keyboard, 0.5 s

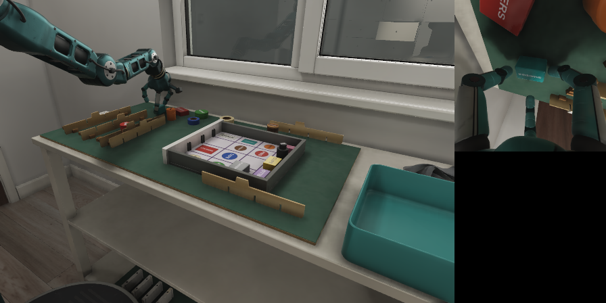R -309 359 1220, -28 91 32, -75 0 -66, 70, tips 0 -43 153, 37 22 153, -38 22 152. Base. Camera 407, 0 43 90, 100 -1 0

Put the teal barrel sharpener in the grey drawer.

> f4 x2 thumb 0 3 1 index -2 -1 1
